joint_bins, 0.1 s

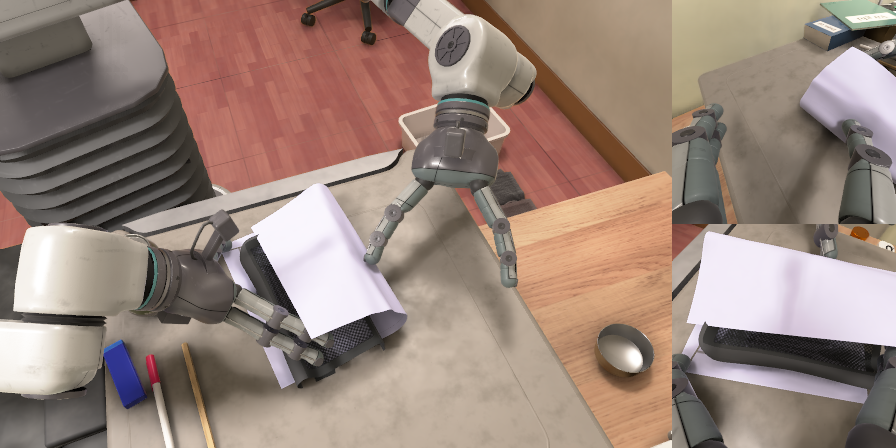R joints 73 23 -80 81 -88 49 -146, 553 121 44, 3 67 -74, 98 13 15, 126, tips 0 -102 125, 12 102 129, -12 103 129. L joints 19 47 -7 94 -92 50 -146, 644 285 84, 60 -60 -53, -74 -67 -9, 126, tips 0 75 145, 12 -74 147, -12 -74 147. Torso joints 186. Camera 875 51 571, -55 27 -79, 51 86 -7

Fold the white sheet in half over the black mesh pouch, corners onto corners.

128 129 128 129 127 127 131 255 128 128 128 128 128 128 128 128 128 129 128 127 128 127 128 129 255 128 128 128 128 128 128 128 128 128 128
